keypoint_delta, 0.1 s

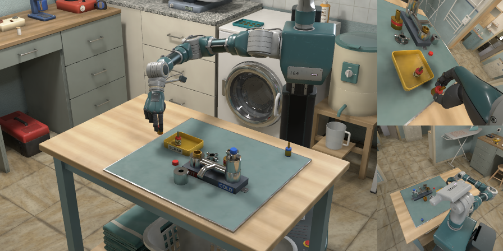R -127 930 1753, 1 100 -1, -10 0 -99, 16, tips 15 32 124, 24 63 126, 6 63 125, -10 41 57, -21 40 52. Base. Camera 1001, -1 47 88, 100 1 0

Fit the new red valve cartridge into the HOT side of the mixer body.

R516474475496500485505500515t501511497i499493498m500495498r500502499l500500499 B500500500
